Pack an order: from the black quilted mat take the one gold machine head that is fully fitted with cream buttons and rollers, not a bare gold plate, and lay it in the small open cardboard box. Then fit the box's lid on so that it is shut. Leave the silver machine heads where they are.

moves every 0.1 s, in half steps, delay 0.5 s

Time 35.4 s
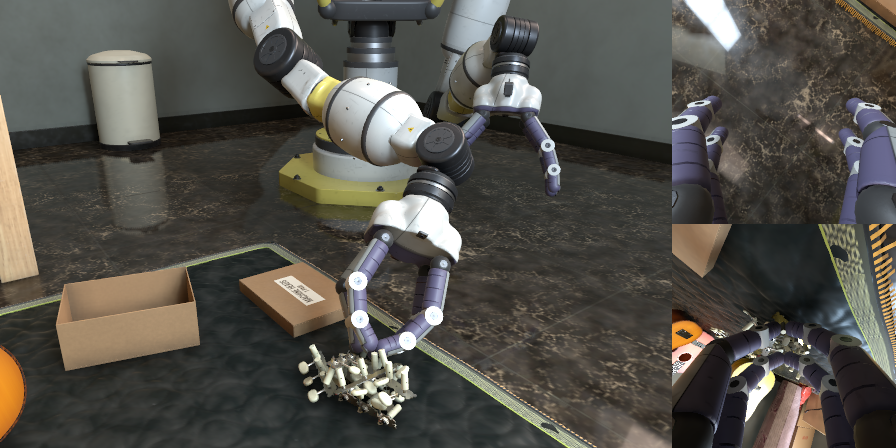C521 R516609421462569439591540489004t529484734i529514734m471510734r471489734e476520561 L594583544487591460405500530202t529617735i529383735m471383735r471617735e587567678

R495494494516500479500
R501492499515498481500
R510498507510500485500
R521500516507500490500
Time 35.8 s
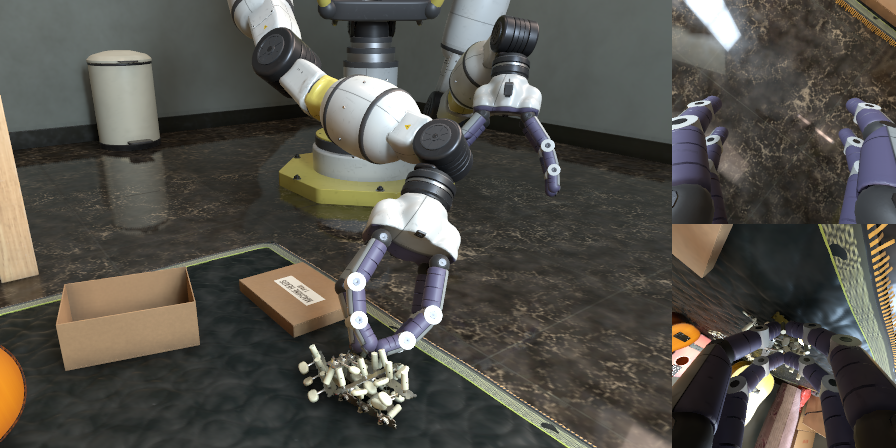C521 R516609421465574442593536490003t529485734i529514734m471510734r471489734e473520559 L594583544487591460405500530202t529617735i529383735m471383735r471617735e587567679

R534500525
R536494527
R530478524500500500500
R516454515
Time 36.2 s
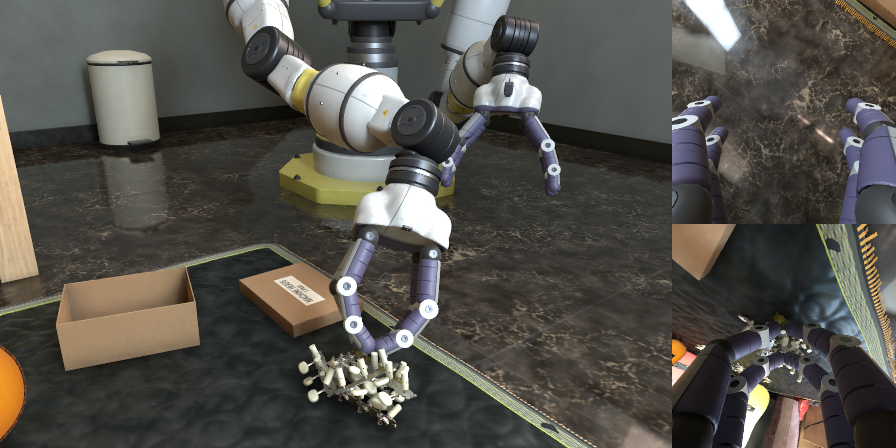C521 R516608421476584450597524494003t529485734i529514734m471510734r471489734e468520558 L594583544487591460405500530202t529617735i529383735m471383735r471617735e587567679

R494428508501500499500
R470418509503498497500
R433434510504496496500
R405458512509494495500e397520503
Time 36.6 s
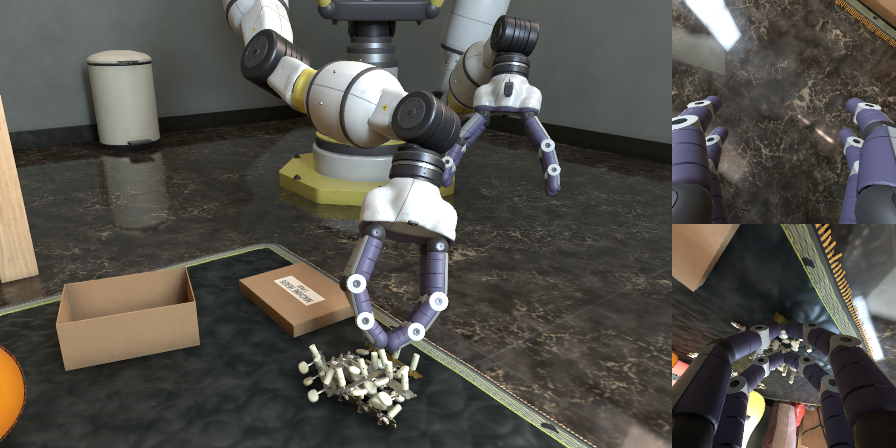C521 R523608426479585452598521495003t529485734i529514734m471510734r471489734e469522560 L594583544487591460405500530202t529617735i529383735m471383735r471617735e587567678

R389478513510492493500
R385476511510492493500
R389478513510492493500
R389480510509492495500
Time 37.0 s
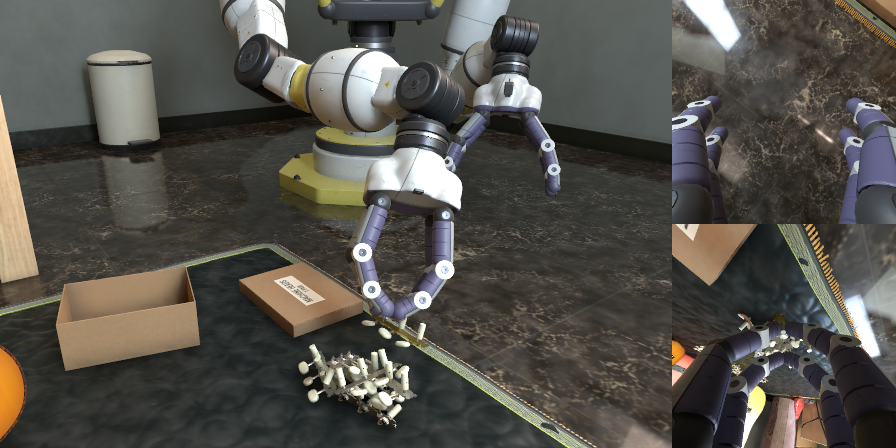C521 R522595428480585452598520495003t529485734i529514734m471510734r471489734e463524560 L594583544487591460405500530202t529617735i529383735m471383735r471617735e587567679

R386482513509492495500
R382484514509494495500
R386486513509494492500
R385492514510492493500
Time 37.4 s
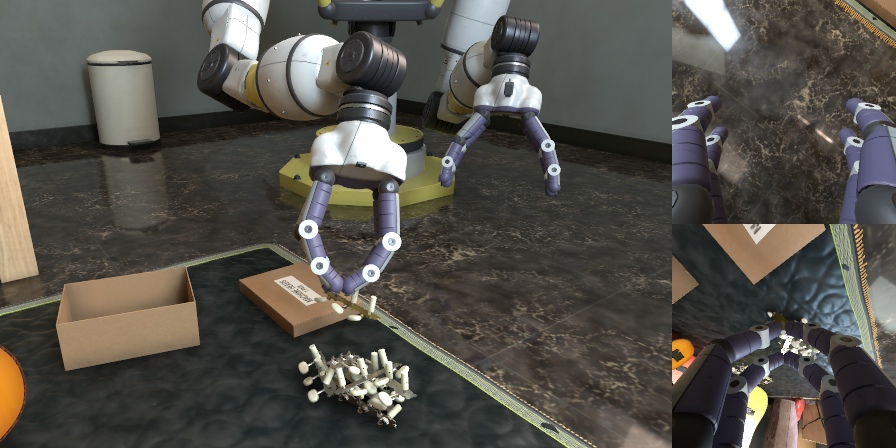C521 R501588432487588455599516502003t529485734i529514734m471510734r471489734e441529562 L594583544487590459405500530202t529617735i529383735m471383735r471617735e587567679

R388494514510492493500
R388496514507492493500
R386502516507492493500
R385504514510492493500
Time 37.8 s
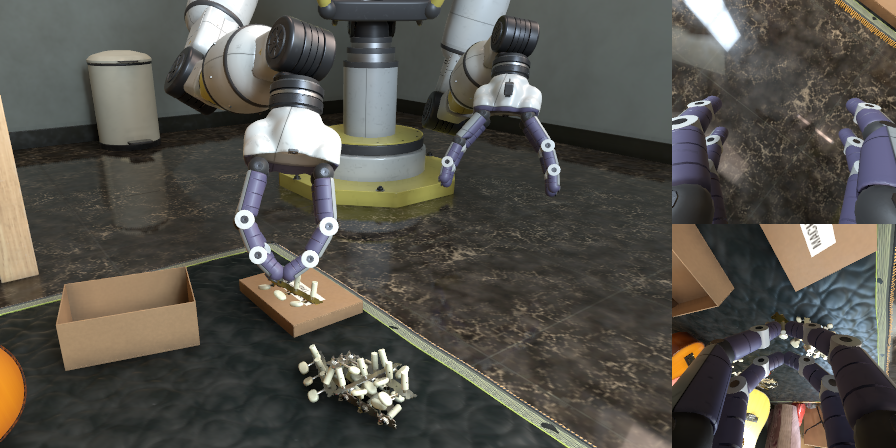C521 R477584435494591459599510509003t529485734i529514734m471510734r471489734e417530567 L594583544487590459405500530202t529617735i529383735m471383735r471617735e587567679

R389502513510492493500
R388504514507492493500
R395508516507492493500
R398506513506494495500
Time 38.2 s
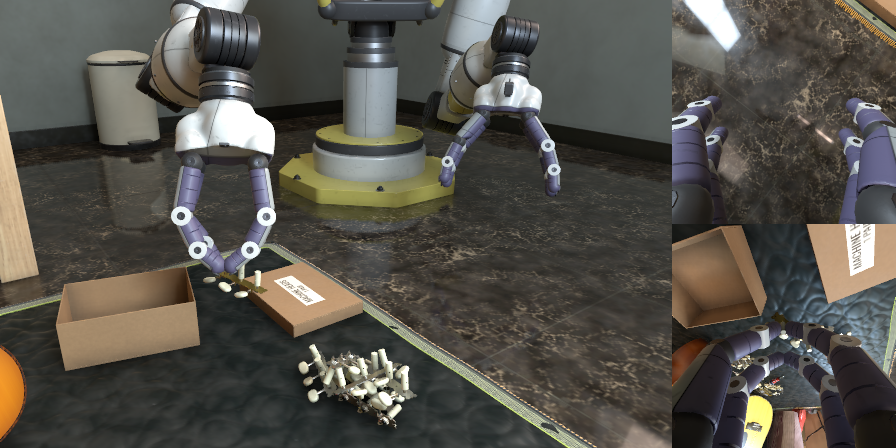C521 R457583438501593464599505515003t529485734i529514734m471510734r471489734e404529571 L594583544487590459405500530202t529617735i529383735m471383735r471617735e587567679

R426502509504496496500
R446504507504498499500
R474504505
hold
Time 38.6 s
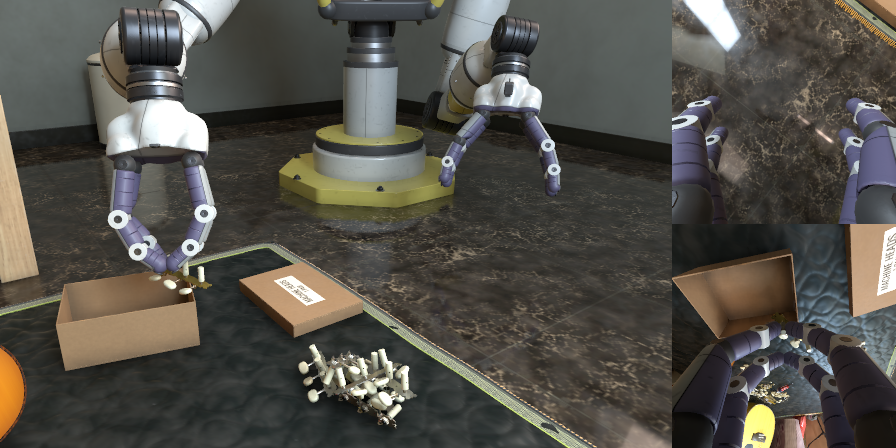C521 R435584441508595469598499522003t529485734i529514734m471510734r471489734e389526576 L594583544487590460405500530202t529617735i529383735m471383735r471617735e587567679

hold
hold
hold
hold
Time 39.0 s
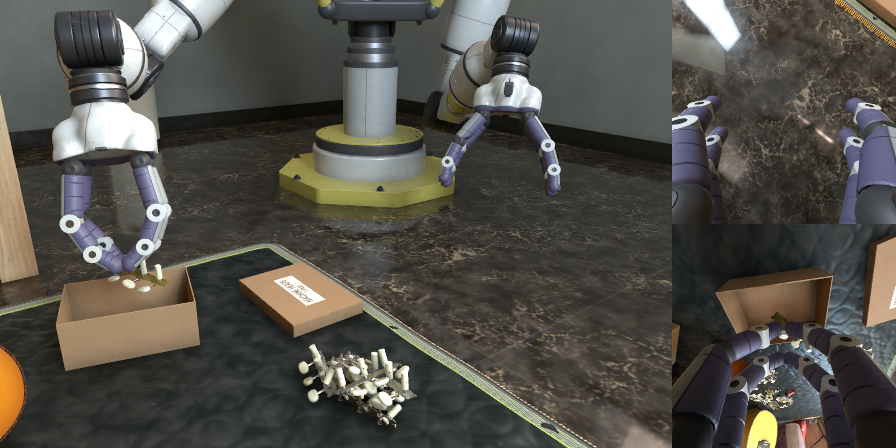C521 R417585444513596474597494525003t529485734i529514734m471510734r471489734e380523579 L594583544487591460405500530202t529617735i529383735m471383735r471617735e587567679

hold
R501520501e508512506
R504542504
R504568504
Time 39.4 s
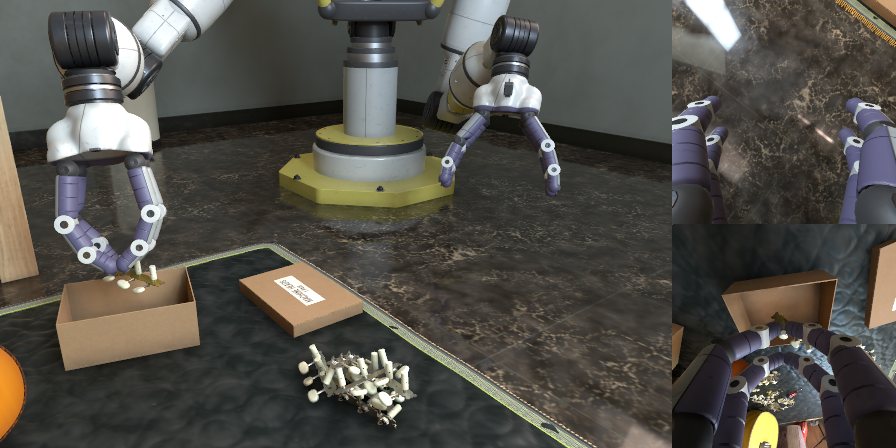C521 R417585444512596474597495525003t529485734i529514734m471510734r471489734e380523579 L594583544487591460405500530202t529617735i529383735m471383735r471617735e587567678

R501572501
R500570500
R501564501
R500548500
R499532501
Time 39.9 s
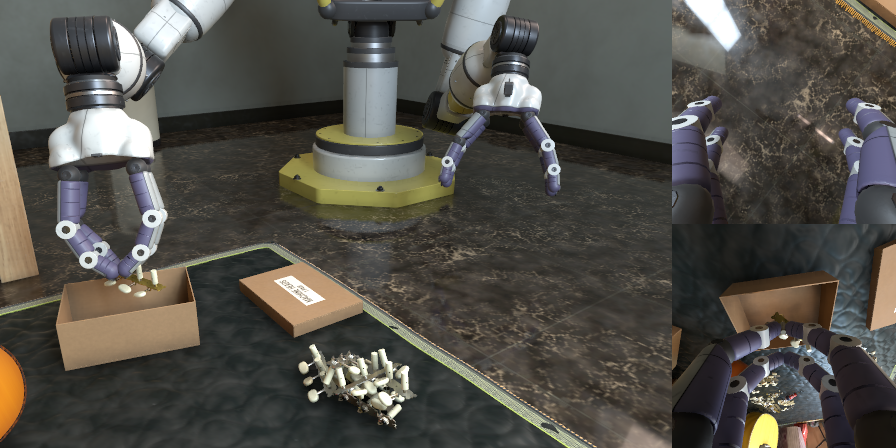C521 R417591444512596474597495525003t529485734i529514734m471510734r471489734e382526580 L594583545487591460405500530202t529617735i529383735m471383735r471617735e587567678

R500522500
R501518501
R503512500
R500504500
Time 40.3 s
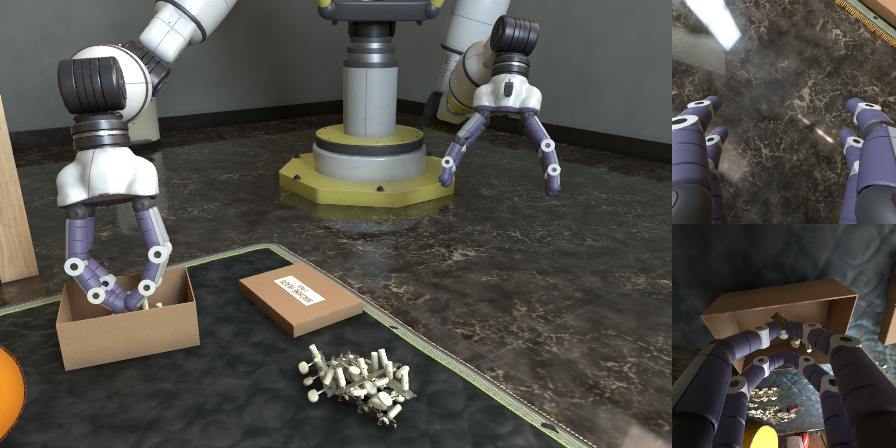C521 R418605444512596474597495525003t529485734i529514734m471510734r471489734e385529582 L594583544487591460405500530202t529617735i529383735m471383735r471617735e587567678

hold
hold
Rt500508497i500489496m500489496r500510496
Rt500503499i500496499m500496499r500504499
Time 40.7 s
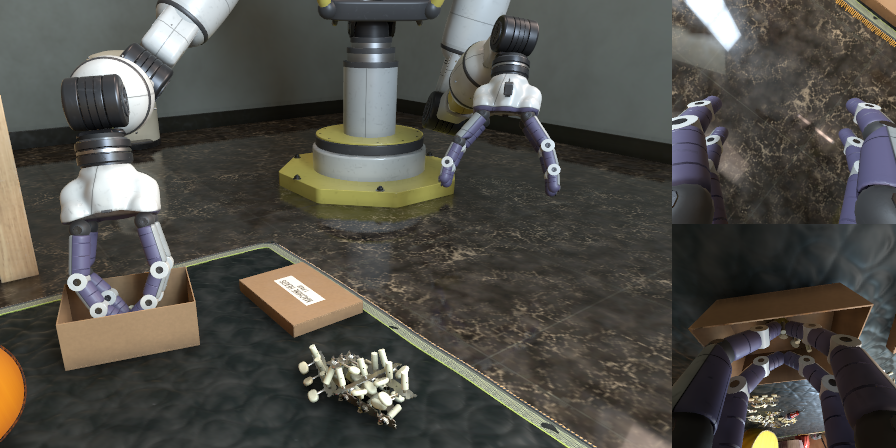C521 R417609444512596474597495525003t529485734i529514734m471510734r471489734e385529582 L594583544487591460405500530202t529617735i529383735m471383735r471617735e587567678

Rt500499500i500501500m500501500r500499500
Rt500497500i500503500m500503500r500497500
Rt500495499i500505499m500505499r500495499
Rt500491500i500509500m500511500r500490500
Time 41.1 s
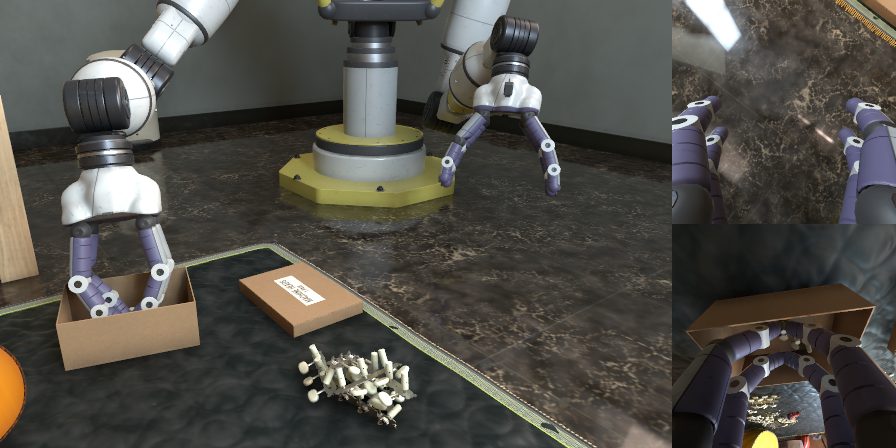C521 R417610444512596474597495525003t529485734i529514734m471510734r471489734e386530582 L594583544487591460405500530202t529617735i529383735m471383735r471617735e587567678

Rt500495500i500507500
Rm500507501r500493501
Rt500501500
R500488500m500502500
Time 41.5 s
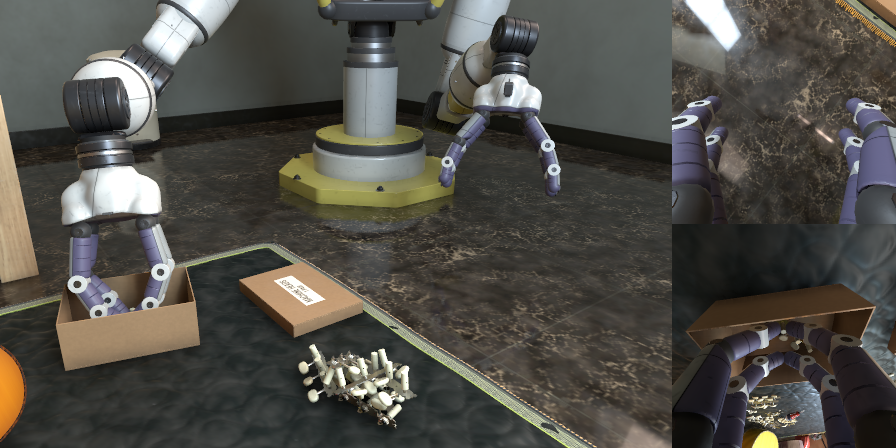C521 R417610444512596474597495525008t529483734i529516734m471512734r471487734e386530582 L594583544487591460405500530202t529617735i529383735m471383735r471617735e587567678

R500474500
R500458500
R500450500
R500434500
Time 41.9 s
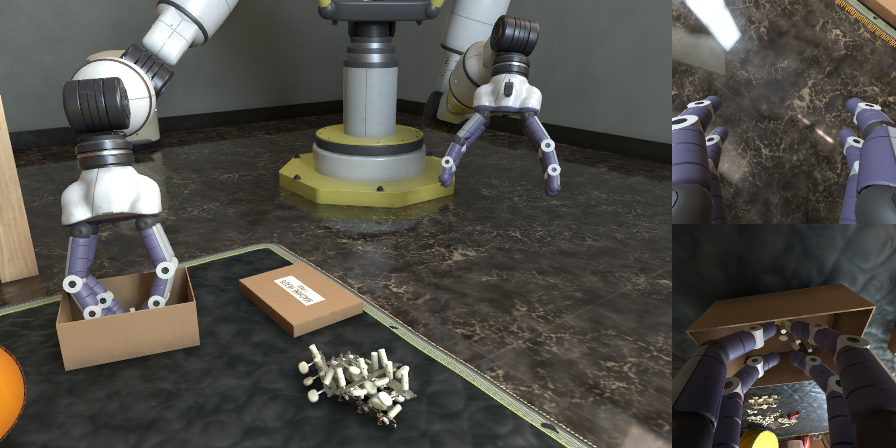C521 R417610444512596474597495525022t529476734i529523734m471522734r471478734e386530582 L594583544487591460405500530202t529617735i529383735m471383735r471617735e587567678

R500422497
R499430499
R500454500
R500478500
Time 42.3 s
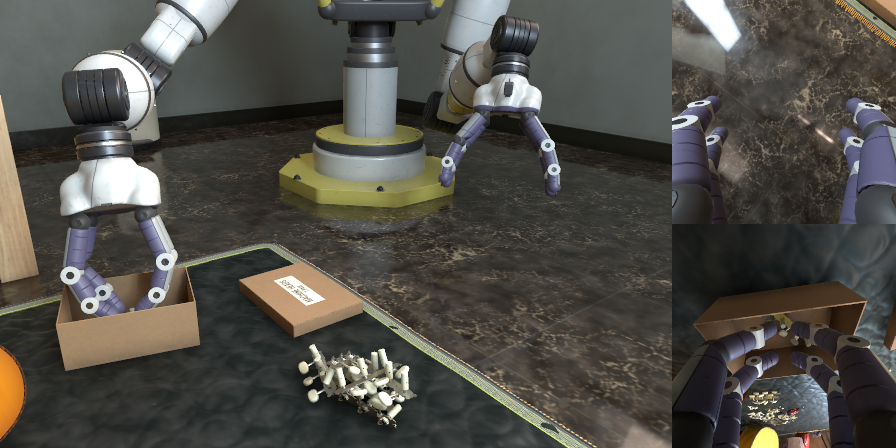C521 R418605444512596473597495525022t529476734i529524734m471524734r471477734e384529582 L594583544487591460405500530202t529617735i529383735m471383735r471617735e587567678

hold
hold
R500500500
R503498500t500493500i500507500m500507500r500493500
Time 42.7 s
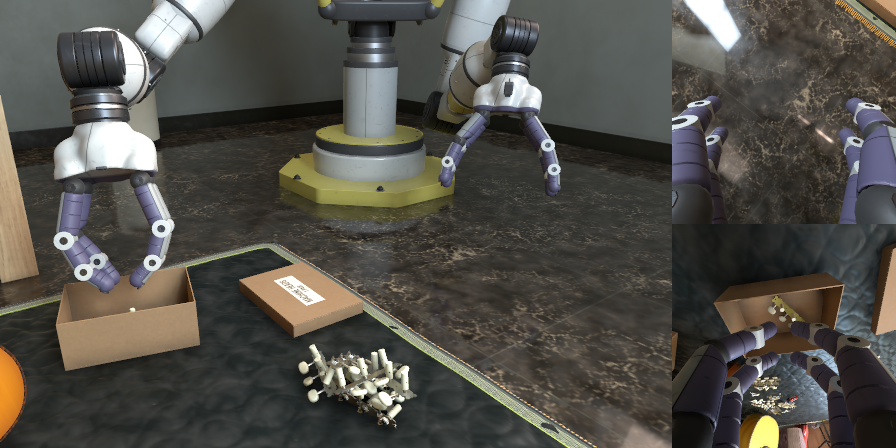C521 R417590444511596473597496525022t529476734i529524734m471524734r471477734e381525581 L594583544487591460405500530202t529617735i529383735m471383735r471617735e587567678

R518498508501496501500t500481500i500519500m500518500r500481500
R539500516504494502500t500472500i500529500m500529500r500471500
R559500525507490505500t500468500i500535500m500535500r500465500
R568502529508490506500t500465500i500537500m500537500r500463500
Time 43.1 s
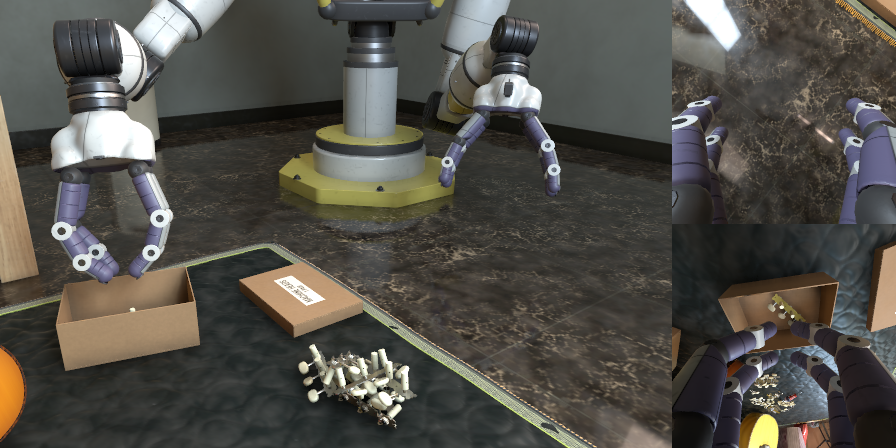C521 R417588444512596474597495525022t529476734i529524734m471524734r471477734e381524580 L594583544487591460405500530202t529617735i529383735m471383735r471617735e587567678

R575502531508488506500t500466500i500537500m500538500r500462500e533512488
R577506533510488505500t500471500i500531500m500531500r500469500
R574508532510488505500r500481499
R575508531510488505500t500491499
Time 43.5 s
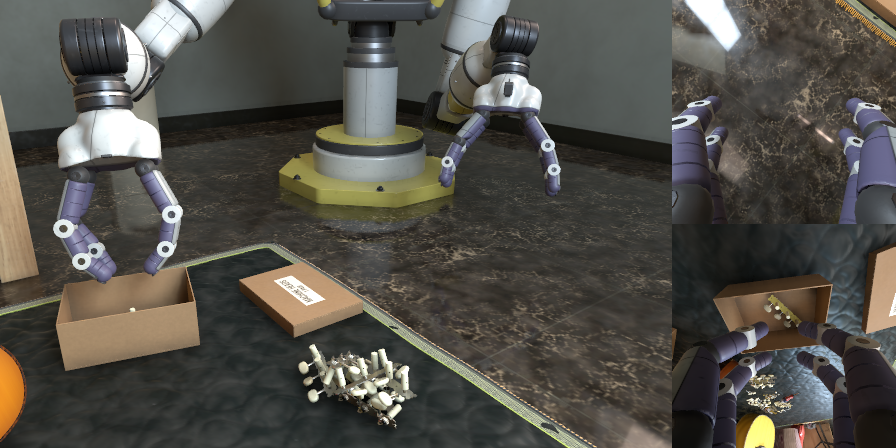C521 R421588446512596475596495527059t529457734i529541734m471541735r471459735e382525580 L594583544487591460405500530202t529617735i529383735m471383735r471617735e587567678

R577510533510488505500t500497500
R574514532510488505500t500498500
R572516531508488503500
R572516531508490503500
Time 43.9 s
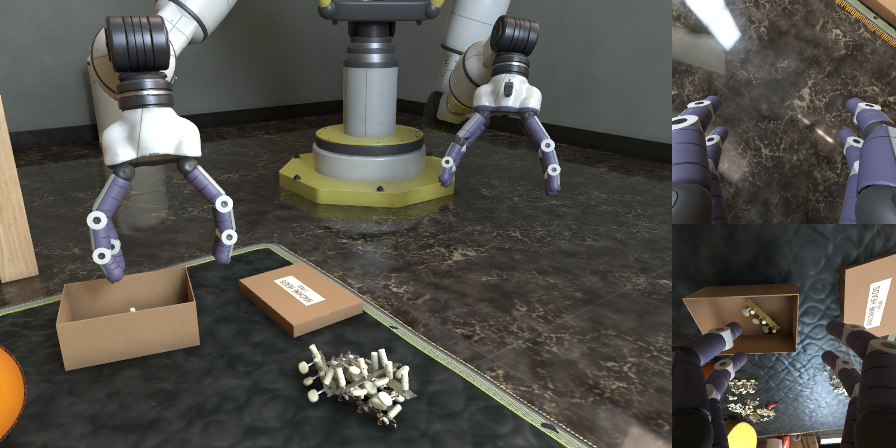C521 R437589453509598481594498535156t529409735i529591735m471591735r471409735e389527577 L594583544487591460405500530202t529617735i529383735m471383735r471617735e587567678

R571518530508490503500t500501500
R571520530510488505500
R571522530510488505500
R571524530508490503500
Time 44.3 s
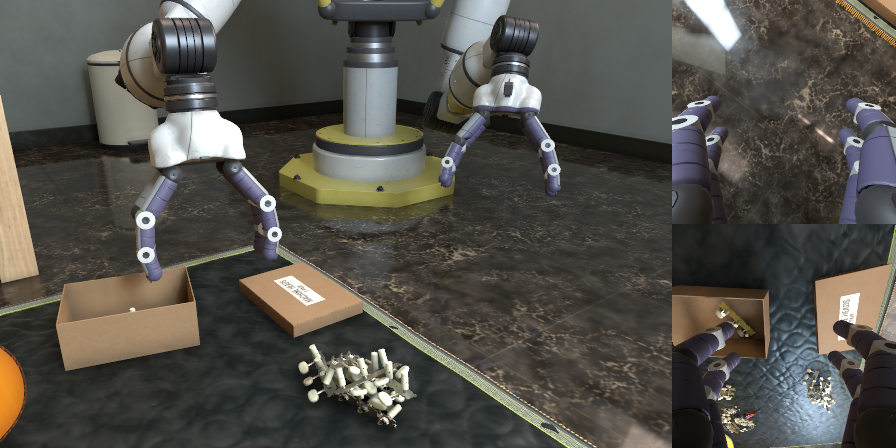C521 R451591460507599486591500542165t529404735i529595735m471595735r471405735e394528575 L594583544487591460405500530202t529617735i529383735m471383735r471617735e587567678

R571526532508490503500
R565526529508490503500
R557520523506492503500
R542516516504494502500
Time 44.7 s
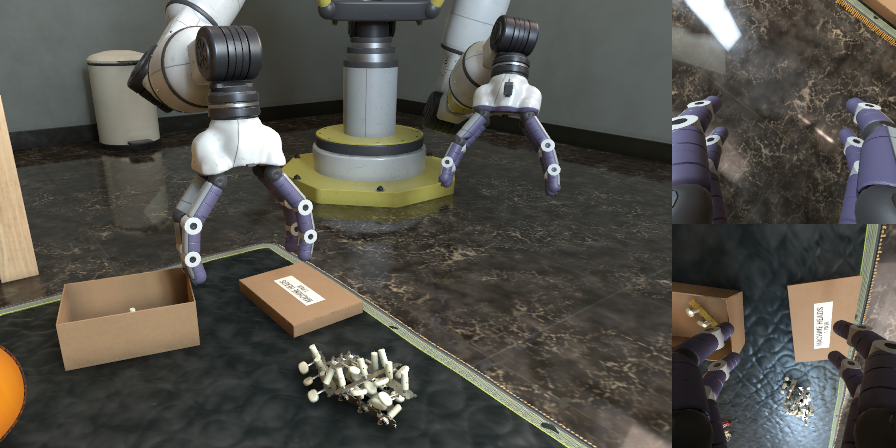C521 R467595467504600493587500550165t529404734i529595735m471595735r471404734e404530572 L594583544488591460405500530202t529617735i529383735m471383735r471617735e587567678

R521510511
hold
R500500500501500499500
hold
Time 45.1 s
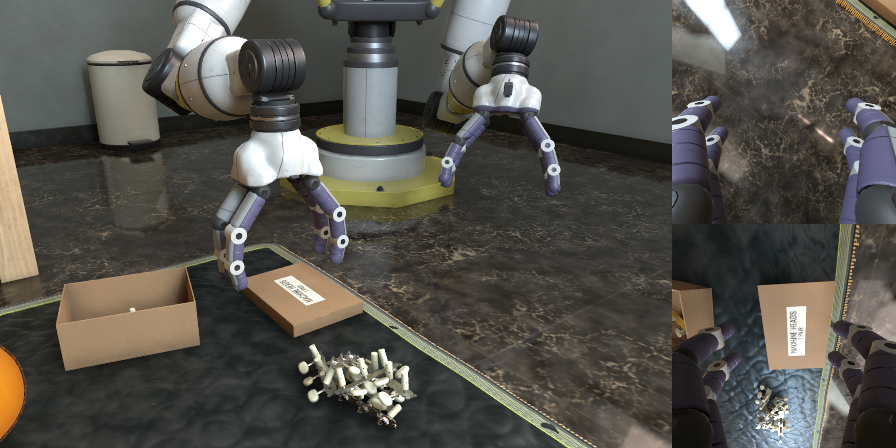C521 R481600474501600498583500556165t529404734i529595735m471595735r471404734e413532570 L594583544488591460405500530202t529617735i529383735m471383735r471617735e587567678

hold
hold
hold
R499516499
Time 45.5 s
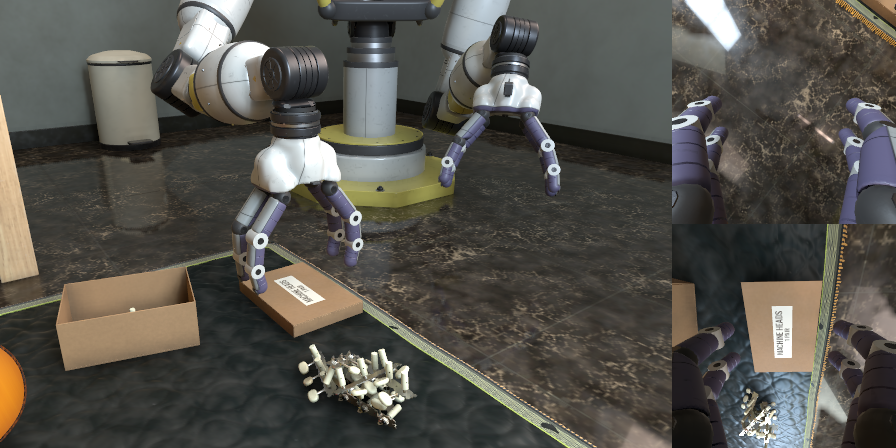C521 R485602475500600500582500557165t529404734i529595735m471595735r471404734e415532569 L594583544487591460405500530202t529617735i529383735m471383735r471617735e587567678

R499534499499500501500
R500542500
R500536500
R499530499
R499532499
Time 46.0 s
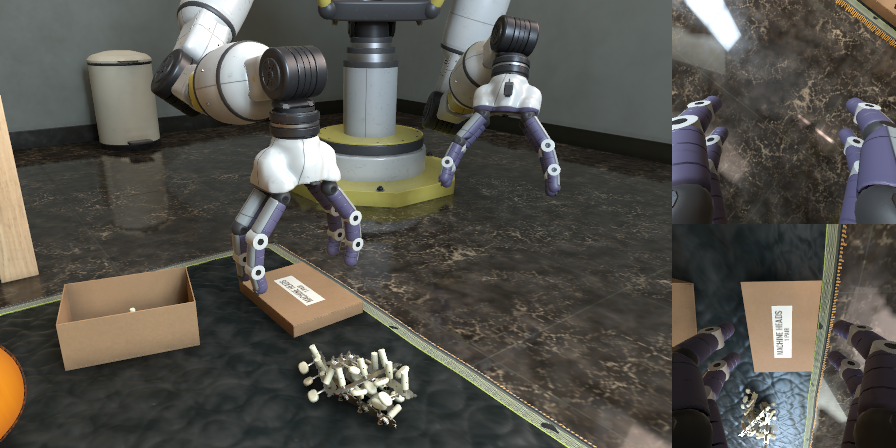C521 R485602475500600500582500557165t529404734i529595735m471595735r471404734e415532569 L594583544487591460405500530202t529617735i529383735m471383735r471617735e587567678

R500530500
R500524500
R500514500
hold
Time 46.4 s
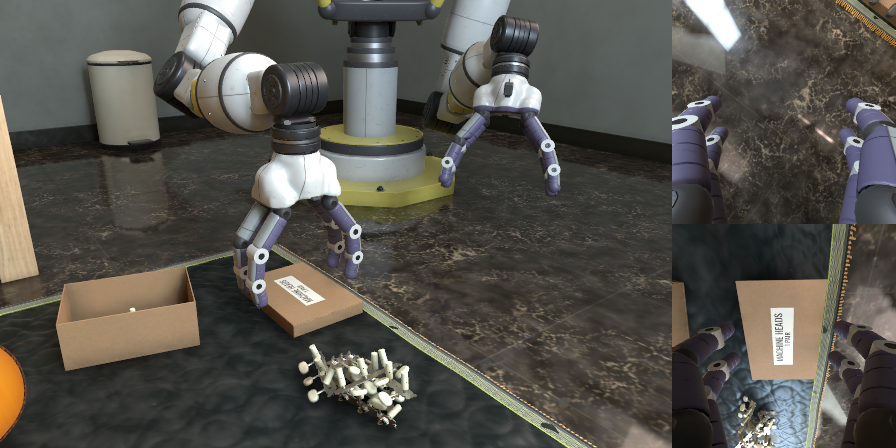C521 R485609475500600500582500557165t529404734i529595735m471595735r471404734e416533570 L594583544487591460405500530202t529617735i529383735m471383735r471617735e587567678

hold
hold
hold
Rt500505500i500496500m500496500r500505500
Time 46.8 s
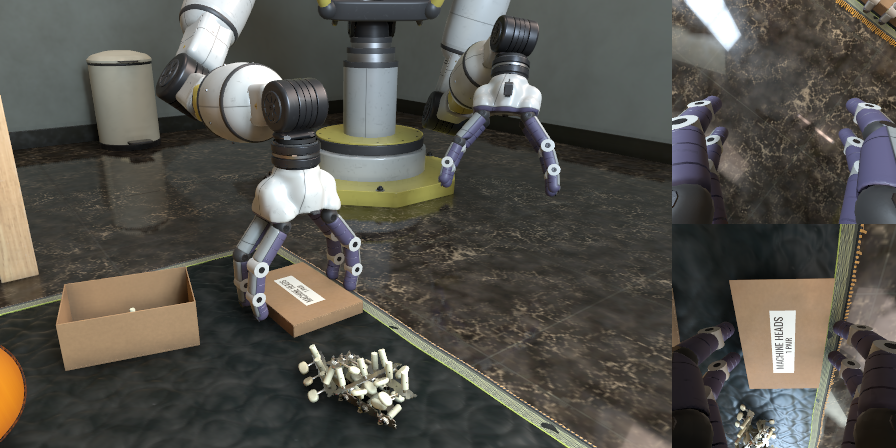C521 R485616475500600500582500557165t529404734i529595735m471595735r471404734e417534571 L594583544487591460405500530202t529617735i529383735m471383735r471617735e587567678

hold
Rt500504500i500496500m500496500r500505500
Rt500502500i500495500m500496500r500505500
Rt500502500m500496500r500505500
Rt500502500i500495500m500496500r500506500
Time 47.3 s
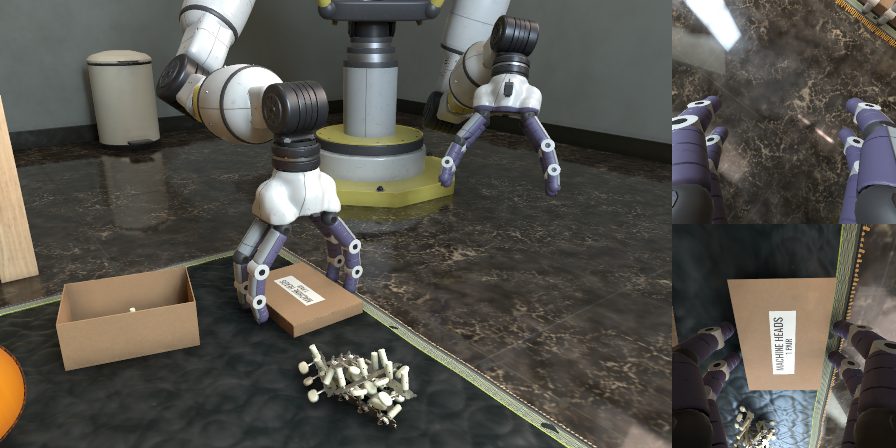C521 R485616475500600500582500557165t529404734i529595735m471595735r471404734e417535571 L594583544487591460405500530202t529617735i529383735m471383735r471617735e587567678

Rt500503500i500495500m500496500r500506500
Rt500503500i500495500m500496500r500506500
Rt500504500i500495500m500496500r500506500
Rt500504500i500501500m500500499r500501500
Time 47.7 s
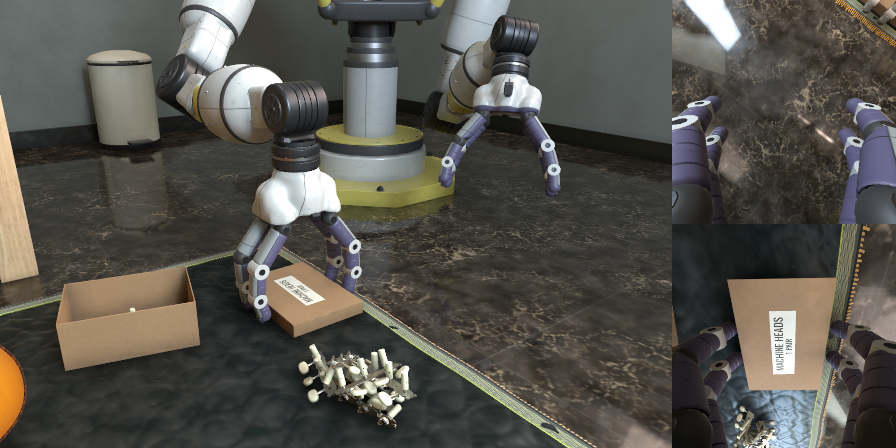C521 R485616475500600500582500557154t529410734i529589735m471590735r471411734e417535571 L594583544487591460405500530202t529617735i529383735m471383735r471617735e587567678

Rt500504500i500501500m500501500
Rt500504500
Rt500501501i500496501m500495501r500504501
Rt500504501i500488501m500487501r500511501
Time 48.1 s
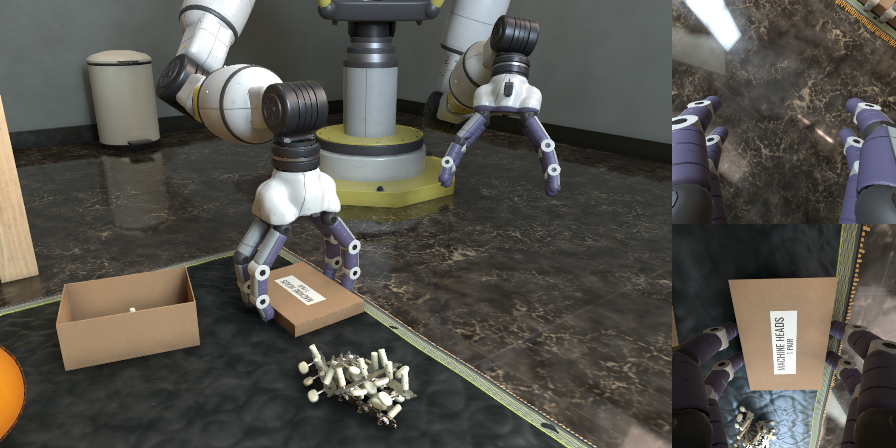C521 R485616475500600500582500557146t529413734i529585734m471586735r471417734e417535571 L594583544487591460405500530202t529617735i529383735m471383735r471617735e587567678

Rt500509501i500481501m500481501r500518501
Rt500512500i500481500m500481500r500520500
Ri500483500
hold
Rt500511500
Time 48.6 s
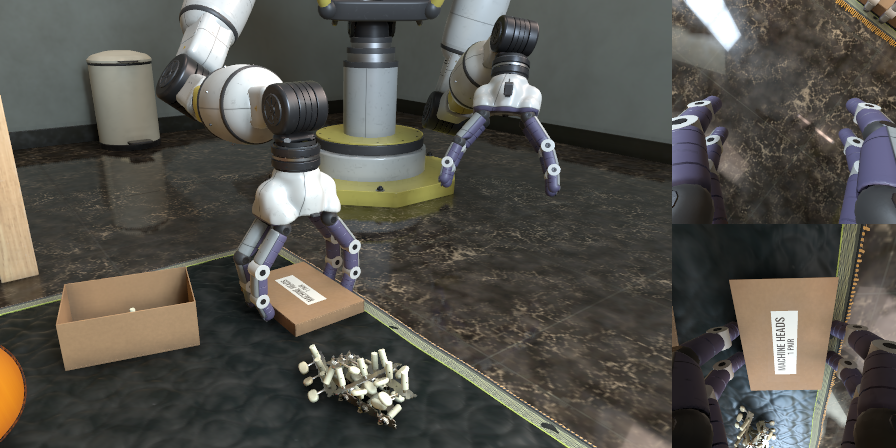C521 R485616475500600500582500557143t529417735i529585735m471586735r471417734e417535571 L594583544487591460405500530202t529617735i529383735m471383735r471617735e587567678

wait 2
R500480500
R500454500e497496497
R494424497500504500500
R490412495500510500500
R481420491500522500500
R474436489501532499500
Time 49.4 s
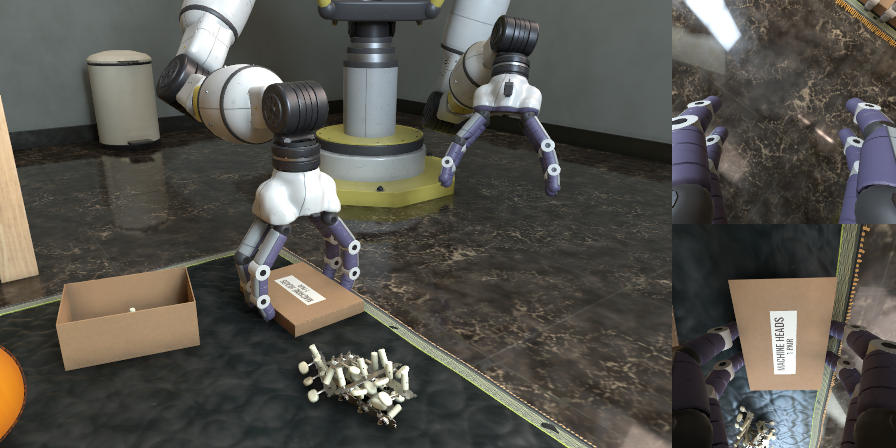C521 R485615475500600500582500557140t529417735i529583735m471584735r471418734e417535571 L594583544487591460405500530202t529617735i529383735m471383735r471617735e587567678

R468460486503536500500
R468466486503536500500
R468470486500536500500
R466472487500536500500
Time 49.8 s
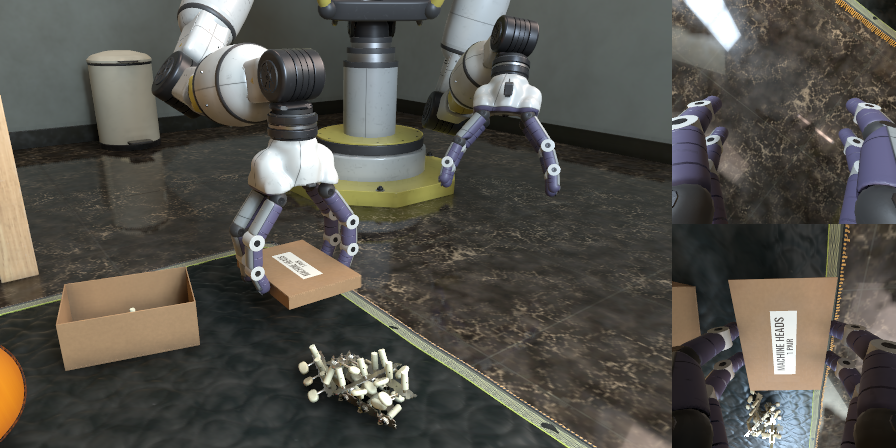C521 R483600474500600498585501553140t529417735i529583735m471584735r471418734e415533571 L594583544487591460405500530202t529617735i529383735m471383735r471617735e587567678

R466476487500536500500
R467474485500536500500
R468476486500536500500
R468478486499536501500
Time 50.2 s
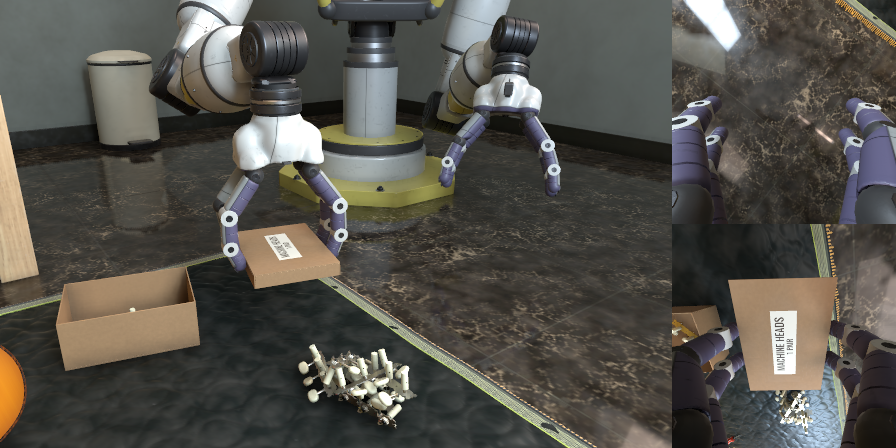C521 R477592472501600499596500530140t529417735i529583735m471584735r471418734e414532569 L594583544487591460405500530202t529617735i529383735m471383735r471617735e587567679

R468482486499536501500
R468484486499536501500
R469488488500536500500
R469490488500536500500
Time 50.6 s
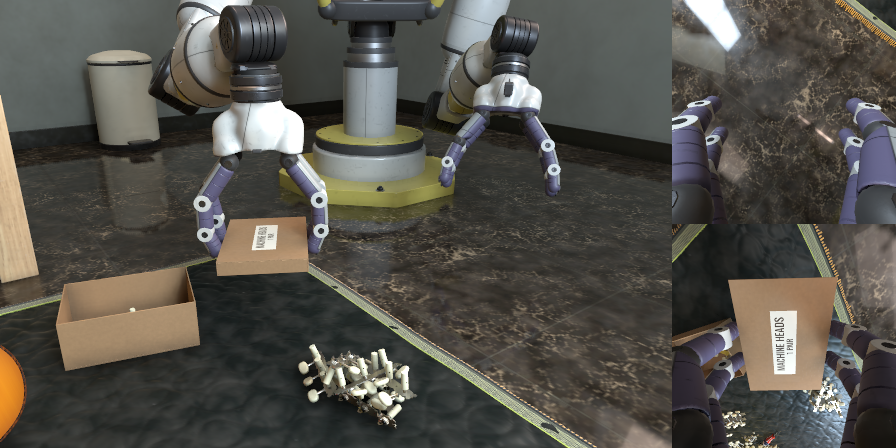C521 R469586469501600498600499500140t529417735i529583735m471584735r471418734e413532570 L594583544487591460405500530202t529617735i529383735m471383735r471617735e587567678

R466492487499534501500
R466492487499534501500
R466494487499534501500
R468498486499536501500
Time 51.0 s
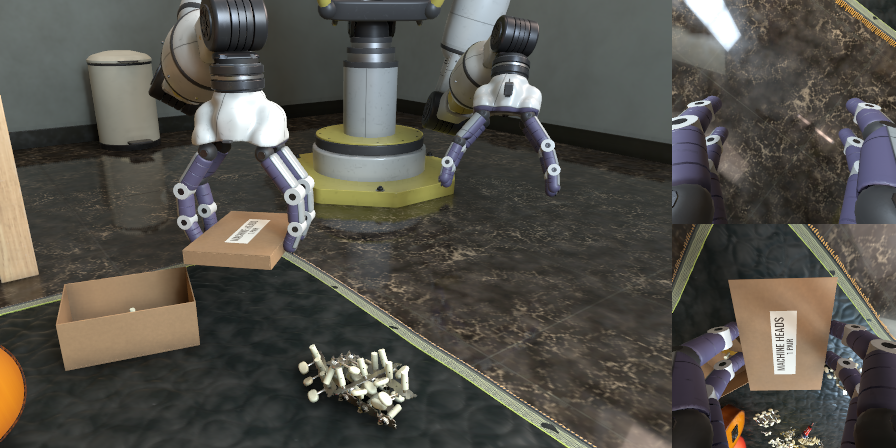C521 R463582466501600498596498472140t529417735i529583735m471584735r471418734e413532570 L594583544487591460405500530202t529617735i529383735m471383735r471617735e587567678

R468500486499536501500
R468504486499536501500
R469504488499536501500
R466504487499536501500
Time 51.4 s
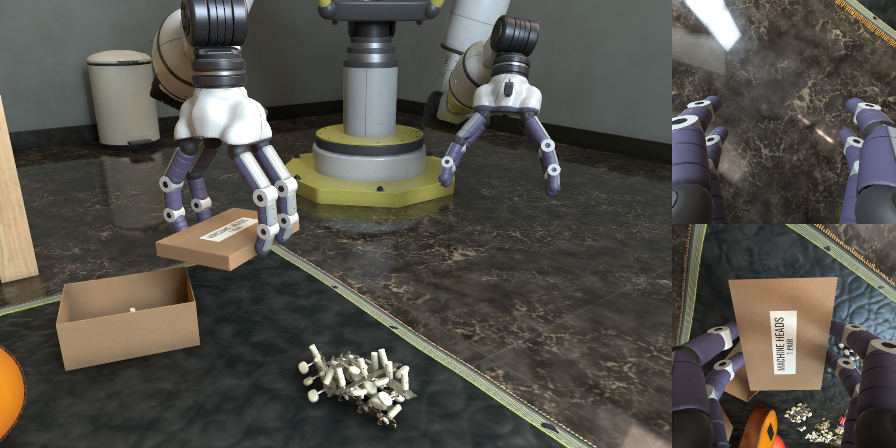C521 R456581463501600497586498449140t529417735i529583735m471584735r471418734e413532570 L594583544487591460405500530202t529617735i529383735m471383735r471617735e587567678

R466504487499536501500
R468504486499534501500
R472504488497534500500
R472504488499530501500
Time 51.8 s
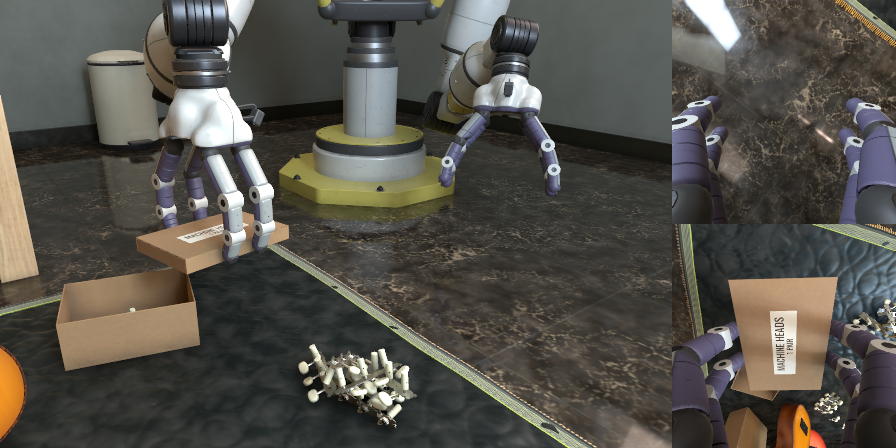C521 R449581460500600497569497427140t529417735i529583735m471584735r471418734e415532570 L594583544487591460405500530202t529617735i529383735m471383735r471617735e587567678

R476504492499524501500
R485502495499516501500
R493500498499508501500
hold
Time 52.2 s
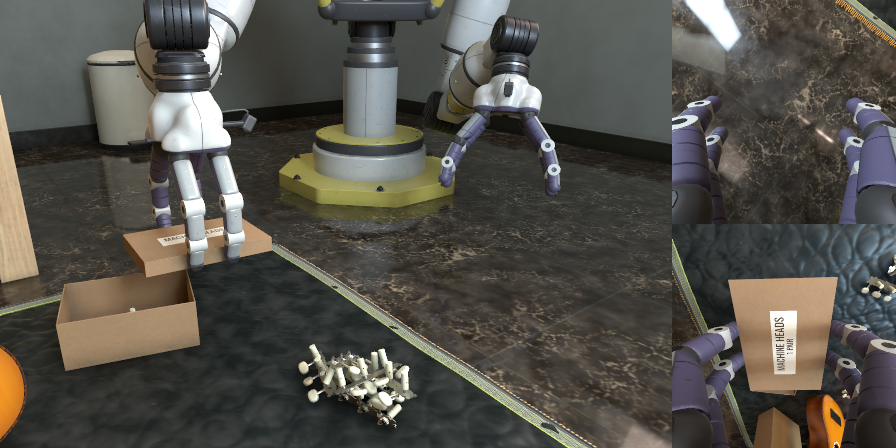C521 R443582457500600496548497412140t529417735i529583735m471584735r471418734e416533570 L594583544487591460405500530202t529617735i529383735m471383735r471617735e587567678

hold
hold
hold
hold
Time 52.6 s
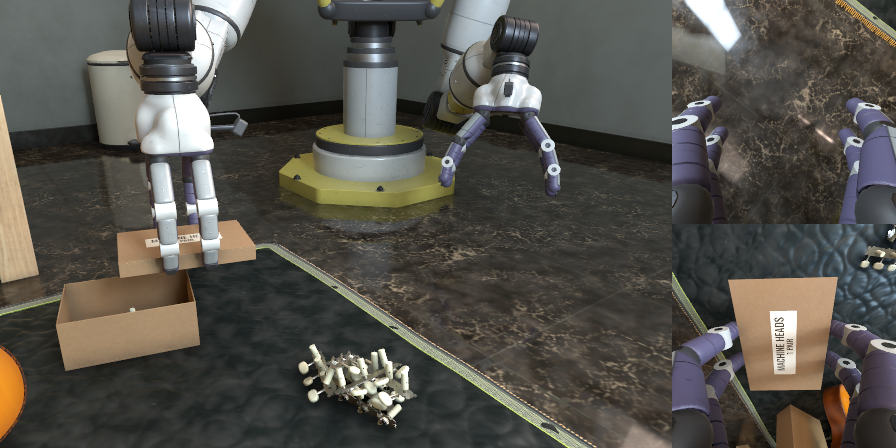C521 R439582456499600496535496406140t529417735i529583735m471584735r471418734e416533570 L594583544487591460405500530202t529617735i529383735m471383735r471617735e587567678

hold
R482504492499500501500
R460508483
R433514475497500500500
R420518470494502500500
R422520472
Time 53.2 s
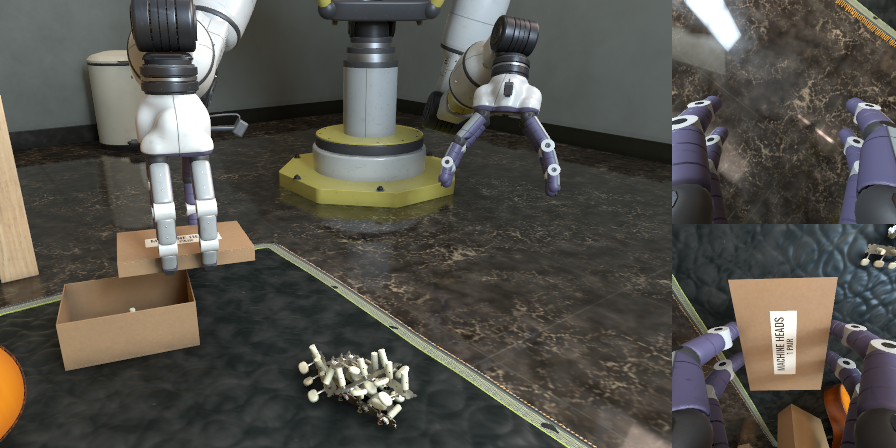C521 R439583456499600496535496407140t529417735i529583735m471584735r471418734e416533570 L594583544487591460405500530202t529617735i529383735m471383735r471617735e587567678

R437522476
R464524485496500501500
R480528494
R496526498
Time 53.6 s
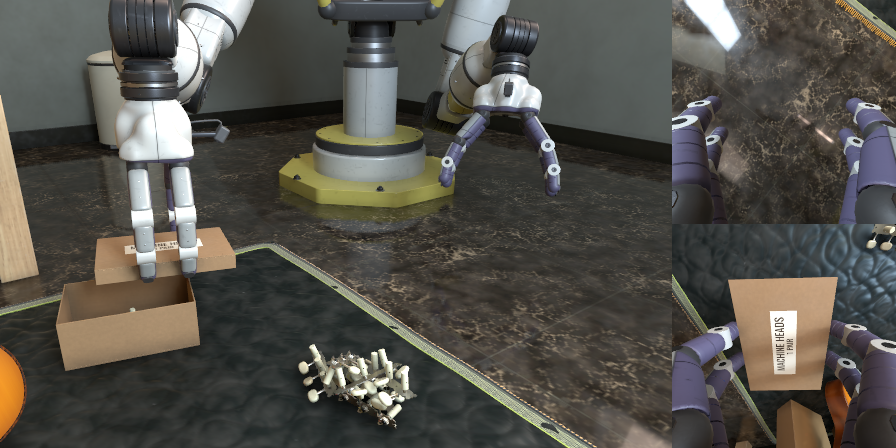C521 R427585451498600495535496407140t529417735i529583735m471584735r471418734e411530569 L594583544487591460405500530202t529617735i529383735m471383735r471617735e587567678

R499522499
R500516500
R500514500
R499508496
